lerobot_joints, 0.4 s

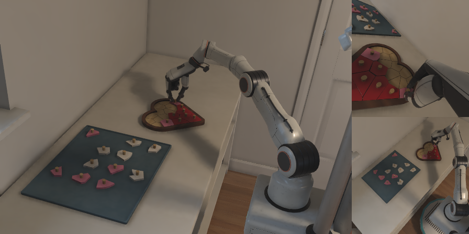R joints 48 61 37 12 88 -105, 666 -477 821, 0 2 -100, 92 39 1, 0, tips 22 51 177, 23 83 178, 9 63 92, -15 60 82, -31 59 74. Torso joints 364. Base. Camera 159 1271 1775, 24 -83 -50, -95 -31 7
{"j1.pos": 48.5, "j2.pos": 60.5, "j3.pos": 36.8, "j4.pos": 11.8, "j5.pos": 87.7, "j6.pos": -104.8, "grip.pos": 0, "thumb_x.pos": 21.7, "thumb_y.pos": 51.3, "thumb_z.pos": 176.7, "index_x.pos": 22.6, "index_y.pos": 82.6, "index_z.pos": 178.4, "middle_x.pos": 9.4, "middle_y.pos": 63.2, "middle_z.pos": 91.7, "ring_x.pos": -14.8, "ring_y.pos": 60.0, "ring_z.pos": 81.7, "little_x.pos": -31.1, "little_y.pos": 58.6, "little_z.pos": 74.2, "t1.pos": 364.5, "forward.pos": 0.0, "left.pos": 0.0, "turn_left.pos": 0.0}

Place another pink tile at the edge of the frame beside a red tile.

{"j1.pos": 48.4, "j2.pos": 60.1, "j3.pos": 36.8, "j4.pos": 11.6, "j5.pos": 88.1, "j6.pos": -104.6, "grip.pos": 3, "thumb_x.pos": 21.4, "thumb_y.pos": 48.1, "thumb_z.pos": 177.0, "index_x.pos": 22.6, "index_y.pos": 84.5, "index_z.pos": 178.6, "middle_x.pos": 9.4, "middle_y.pos": 63.2, "middle_z.pos": 91.4, "ring_x.pos": -15.0, "ring_y.pos": 60.2, "ring_z.pos": 81.2, "little_x.pos": -29.8, "little_y.pos": 58.6, "little_z.pos": 75.1, "t1.pos": 364.5, "forward.pos": 0.0, "left.pos": 0.1, "turn_left.pos": 0.0}
